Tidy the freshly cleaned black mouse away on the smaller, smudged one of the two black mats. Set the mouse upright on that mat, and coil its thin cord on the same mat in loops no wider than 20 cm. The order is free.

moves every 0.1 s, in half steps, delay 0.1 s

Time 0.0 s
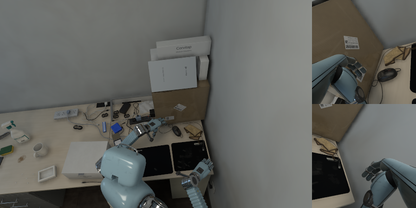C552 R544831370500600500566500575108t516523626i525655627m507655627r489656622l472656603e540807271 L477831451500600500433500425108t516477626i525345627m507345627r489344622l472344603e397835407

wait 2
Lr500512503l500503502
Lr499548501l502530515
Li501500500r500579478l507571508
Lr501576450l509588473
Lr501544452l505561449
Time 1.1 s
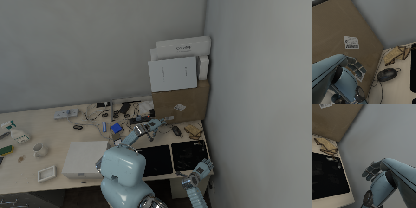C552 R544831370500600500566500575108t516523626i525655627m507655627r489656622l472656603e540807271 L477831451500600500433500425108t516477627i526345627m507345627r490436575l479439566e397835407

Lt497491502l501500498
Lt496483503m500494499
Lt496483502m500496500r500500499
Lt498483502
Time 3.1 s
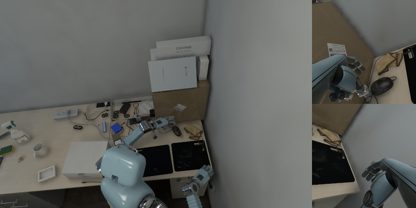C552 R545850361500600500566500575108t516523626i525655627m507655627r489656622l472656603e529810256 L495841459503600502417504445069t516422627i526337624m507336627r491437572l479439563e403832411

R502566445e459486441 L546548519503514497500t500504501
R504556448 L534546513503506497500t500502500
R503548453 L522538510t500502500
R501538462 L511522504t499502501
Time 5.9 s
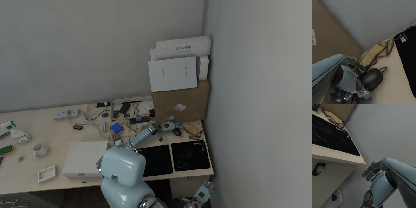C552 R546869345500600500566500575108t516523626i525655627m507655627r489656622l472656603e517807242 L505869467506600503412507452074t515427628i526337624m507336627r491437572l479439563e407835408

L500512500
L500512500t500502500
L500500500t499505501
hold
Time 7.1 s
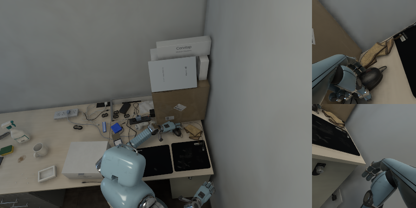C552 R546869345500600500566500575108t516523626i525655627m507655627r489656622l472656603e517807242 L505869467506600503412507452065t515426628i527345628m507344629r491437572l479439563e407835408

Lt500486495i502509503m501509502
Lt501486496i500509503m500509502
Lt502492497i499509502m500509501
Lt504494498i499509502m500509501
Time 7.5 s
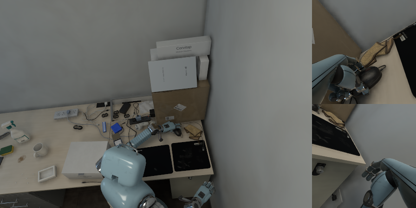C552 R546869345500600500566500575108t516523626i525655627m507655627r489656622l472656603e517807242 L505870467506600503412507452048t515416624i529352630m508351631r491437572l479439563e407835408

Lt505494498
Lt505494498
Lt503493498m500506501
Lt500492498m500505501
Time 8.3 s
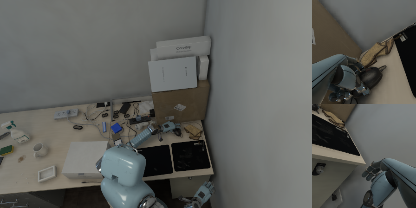C552 R546869345500600500566500575108t516523626i525655627m507655627r489656622l472656603e517807242 L504867467506600504413507452048t515418625i528354631m508352631r491437572l479439563e406834408

L490424502503498501500
L490410498504496500500
L491402495509496500500
L492398492511496500500
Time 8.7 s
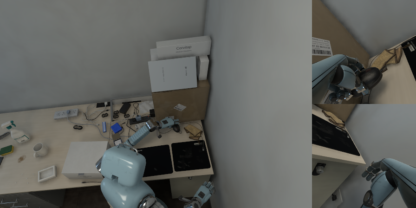C552 R546869345500600500566500575108t516523626i525655627m507655627r489656622l472656603e517807242 L502849467505600508414508450048t515418625i528355631m508352631r491437572l479439563e405832412

L490396493511494500500
L490398493510492498500
L492398492510492498500
L492402492507494497500
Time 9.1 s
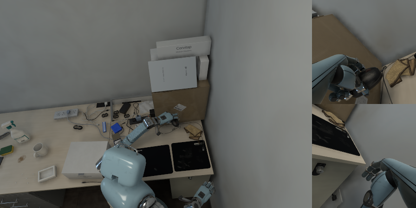C552 R546869345500600500566500575108t516523626i525655627m507655627r489656622l472656603e517807242 L500826466506598516417514446048t515418625i528355631m508352631r491437572l479439563e407827417

L493402494507494495500
L492400497507494495500
L490400498507496497500
L492402497507498495500
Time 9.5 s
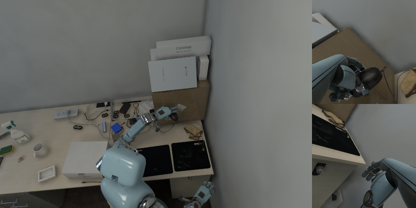C552 R546869345500600500566500575108t516523626i525655627m507655627r489656622l472656603e517807242 L498805465508597522420520444048t515418625i528355631m508352631r491437572l479439563e411820424

L493402499507498495500
L493402499507498495500
L495404498506500493500
L496404500506500493500
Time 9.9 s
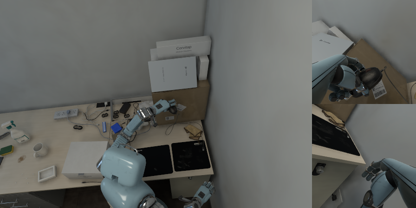C552 R546869345500600500566500575108t516523626i525655627m507655627r489656622l472656603e517807242 L497783465513596527421526444048t515418625i528355631m508352631r491437572l479439563e417809431

L497406499504500494500e532446523
L498406501503502492500e532446519
L500406500502502490500
L500406500504502489500
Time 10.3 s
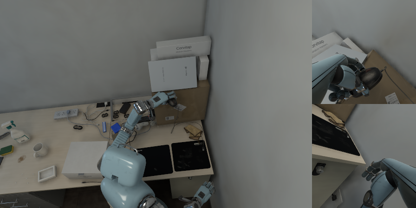C552 R546869345500600500566500575108t516523626i525655627m507655627r489656622l472656603e517807242 L497762465519594529423532445048t515418625i528355631m508352631r491437572l479439563e423796435

L504408498504502489500
L506408499501504488500
L506410499501504487500
L506410499503504486500
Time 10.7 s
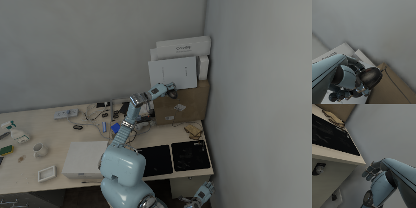C552 R546869345500600500566500575108t516523626i525655627m507655627r489656622l472656603e517807242 L499742465527592529424539448048t515418625i528355631m508352631r491437572l479439563e429783438

L508410499502504484500
L512412497502504484500
L513412499502504484500
L513412499502504484500
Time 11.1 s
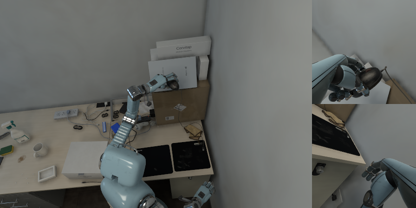C552 R546869345500600500566500575108t516523626i525655627m507655627r489656622l472656603e517807242 L502722465538588528427547450048t515418625i528355631m508352631r491437572l479439563e434770438

L512412497503504481500
L512414497503504481500
L513414499503502481500
L514414496503502481500
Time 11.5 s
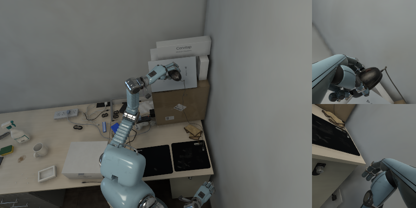C552 R546869345500600500566500575108t516523626i525655627m507655627r489656622l472656603e517807242 L506702465550582528432557453048t515418625i528355631m508352631r491437572l479439563e438758436

L513416494503502481500
L512422497503502481500
L512430497502502484500
L510438498503500486500
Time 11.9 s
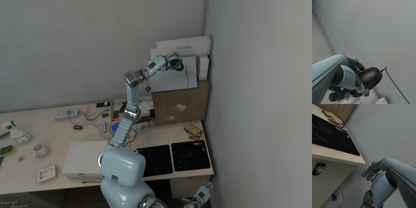C552 R546869345500600500566500575108t516523626i525655627m507655627r489656622l472656603e517807242 L509685464560575527439565455048t515418625i528355631m508352631r491437572l479439563e441748433

L507446497502500490500
L505454498501500493500
L504462498
L502474499
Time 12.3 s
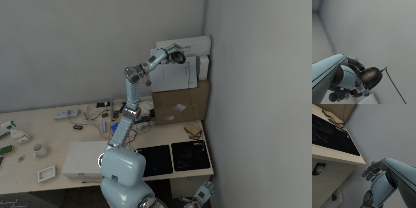C552 R546869345500600500566500575108t516523626i525655627m507655627r489656622l472656603e517807242 L511674464564572528442568455048t515418625i528355631m508352631r491437572l479439563e443740429

L500486500
hold
L500500500501500497500
L499500498
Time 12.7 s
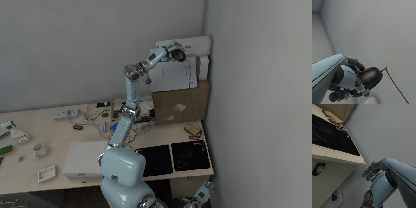C552 R546869345500600500566500575108t516523626i525655627m507655627r489656622l472656603e517807242 L511673464564571528443569456048t515418625i528355631m508352631r491437572l479439563e443739429

hold
hold
hold
hold
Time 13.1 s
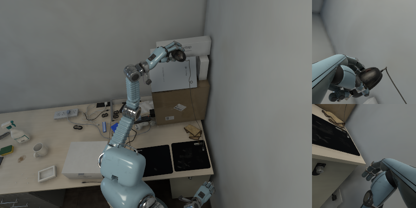C552 R546869345500600500566500575108t516523626i525655627m507655627r489656622l472656603e517807242 L511673464564571528443569456048t515418625i528355631m508352631r491437572l479439563e443739429

hold
hold
hold
hold
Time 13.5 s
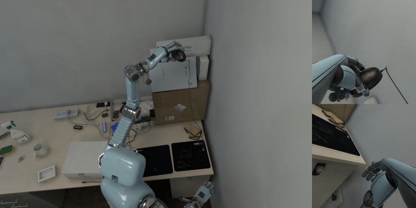C552 R546869345500600500566500575108t516523626i525655627m507655627r489656622l472656603e517807242 L511673464564571528443569456048t515418625i528355631m508352631r491437572l479439563e443739429

hold
hold
hold
hold
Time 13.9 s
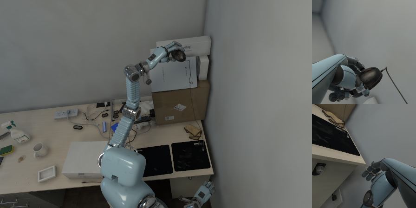C552 R546869345500600500566500575108t516523626i525655627m507655627r489656622l472656603e517807242 L511673464564571528443569456048t515418625i528355631m508352631r491437572l479439563e443739429

hold
hold
hold
hold
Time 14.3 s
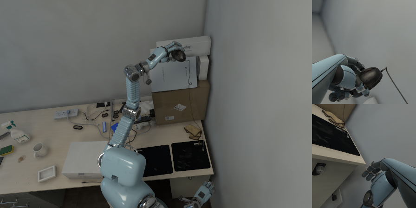C552 R546869345500600500566500575108t516523626i525655627m507655627r489656622l472656603e517807242 L511673464564571528443569456048t515418625i528355631m508352631r491437572l479439563e443739429

hold
hold
hold
L523494497
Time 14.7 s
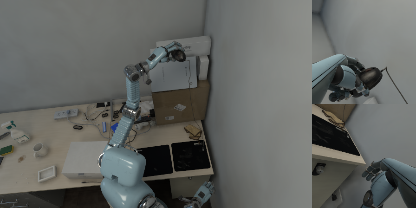C552 R546869345500600500566500575108t516523626i525655627m507655627r489656622l472656603e517807242 L511673464564571528443569456048t515418625i528355631m508352631r491437572l479439563e443739429

L547490493502502499500
L564490487504502498500
L568490486503500497500
L570488485504500494500
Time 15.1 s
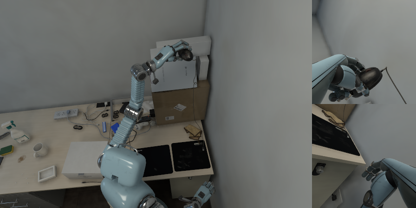C552 R546869345500600500567500575108t516523626i525655627m507655627r489656622l472656603e517807242 L524671462565571528443570457048t514418625i528355631m508352631r491437572l479439563e448736424

L571484482506500493500
L567480477507498490500
L561470469509500490500
L549460461510500489500
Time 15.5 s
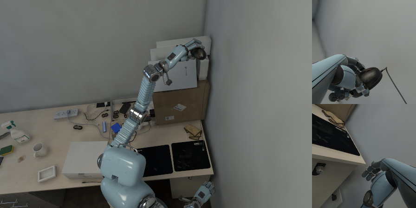C552 R546869345500600500567500575108t516523626i525655627m507655627r489656622l472656603e517807242 L539666457569566531447575461048t514418625i528355631m508352631r491437572l479439563e455731417

L535452456511500486500
L524448455511502486500
L518446455512502488500
L511448456512502488500
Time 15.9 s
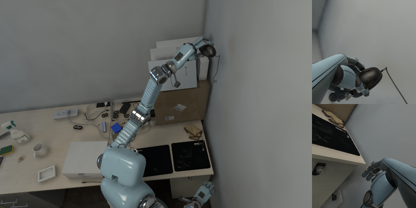C552 R546869345500600500566500575108t516523626i525655627m507655627r489656622l472656603e517807242 L546655448574557536453582468048t514418625i528355631m508352631r491437572l479439563e458725410

L508454459510502489500
L508464468509502492500
L506472478506500493500
L501484488
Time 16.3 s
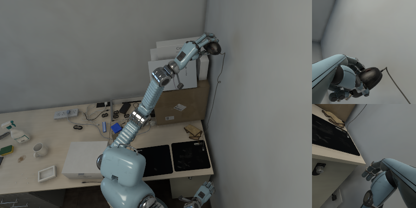C552 R546869345500600500566500575108t516523626i525655627m507655627r489656622l472656603e517807242 L548646440578549539458587474048t514418625i528355631m508352631r491437572l479439563e459721405

L500494496502500499500
L498500501502500499500
hold
L498498501
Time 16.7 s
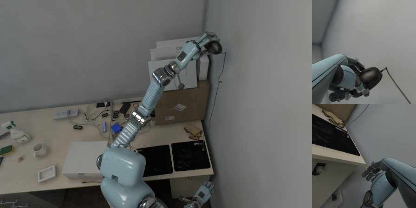C552 R546869345500600500566500575108t516523626i525655627m507655627r489656622l472656603e517807242 L548646440578549539459587474048t514418625i528355631m508352631r491437572l479439563e459721405

hold
hold
hold
hold
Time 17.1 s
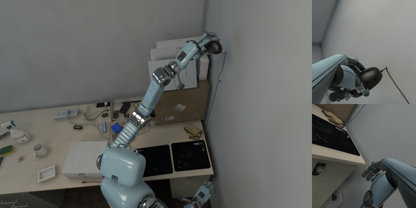C552 R546869345500600500566500575108t516523626i525655627m507655627r489656622l472656603e517807242 L548646440578548539459587474048t514418625i528355631m508352631r491437572l479439563e459721405

hold
hold
hold
hold
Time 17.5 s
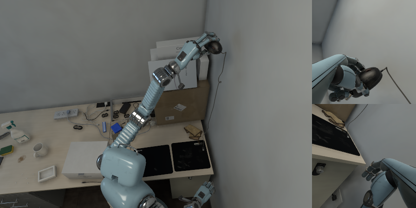C552 R546869345500600500566500575108t516523626i525655627m507655627r489656622l472656603e517807242 L548646440578548539459587474048t514418625i528355631m508352631r491437572l479439563e459721405

hold
hold
hold
hold
L491482500503496497500
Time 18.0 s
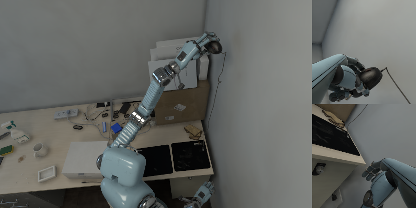C552 R546869345500600500566500575108t516523626i525655627m507655627r489656622l472656603e517807242 L548646440578548539459587474048t514418625i528355631m508352631r491437572l479439563e459721405

L483464501506492493500
L475452502509490490500
L472446501510488489500
L471442504511488486500
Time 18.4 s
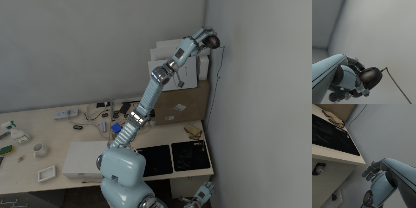C552 R546869345500600500566500575108t516523626i525655627m507655627r489656622l472656603e517807242 L544636441578541547466591477048t514418625i528355631m508352631r491437572l479439563e457716401

L469440503512488484500
L465444504511488486500
L463452505509488490500
L463462505504490494500
